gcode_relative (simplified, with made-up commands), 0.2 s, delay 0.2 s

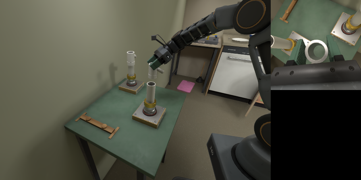R 461 -373 236, 71 28 -65, 36 -93 -1, 47. Camera 404 302 513, 18 -81 -55, -98 -21 -1

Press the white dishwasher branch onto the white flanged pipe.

G91 G1 X-2.7 Y31.0 Z17.9 A0.2 B0.0 C13.5 S41.1
